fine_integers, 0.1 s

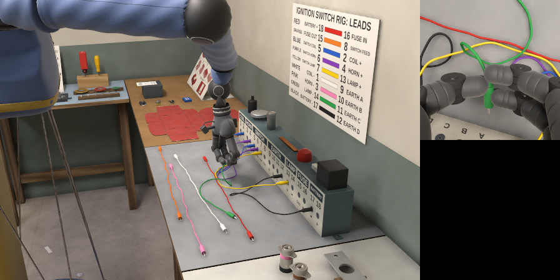R 702 -218 80, 7 -11 -99, -16 98 -12, 0, tips 0 -13 159, 15 3 159, -15 12 161. Base. Camera 273 -1563 737, 24 89 -37, 96 -27 -2
70227,-21847,7990,-2588,30693,-1809,0,0,-1335,15904,1517,283,15942,-1517,1200,16083,0,0,0

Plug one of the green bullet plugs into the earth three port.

75301,-25422,7922,-1113,30767,-2079,0,0,63,14982,1517,-614,15329,-1517,-200,15383,-1,-3,0
